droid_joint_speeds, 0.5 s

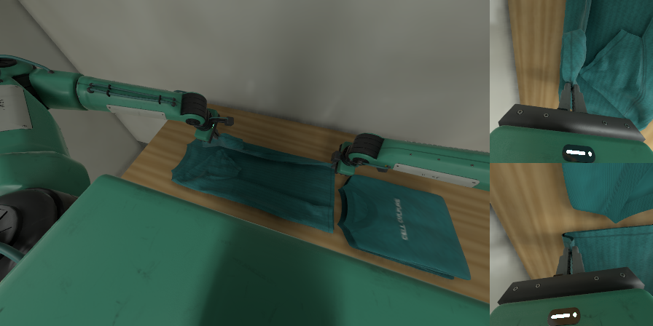R joints 91 46 -115 114 -122 62 -11, 572 -216 67, 35 -1 -94, -94 0 -35, 5. L joints 96 62 -114 127 59 -66 -17, 519 280 128, 38 -1 -92, -92 1 -38, 5. Torso joints 654. Base. Head 18 57. Camera 121 22 631, 51 17 -84, 31 -95 0

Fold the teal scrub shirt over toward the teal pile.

[-0.14, 0.06, -0.03, 0.17, -0.58, 0.03, 0.34, 0.94, -0.27, 0.12, -0.09, 0.25, -0.74, 0.01, 0.39, 0.94, 0.000, 0.000, 0.000, 0.000, 0.00, 0.00]
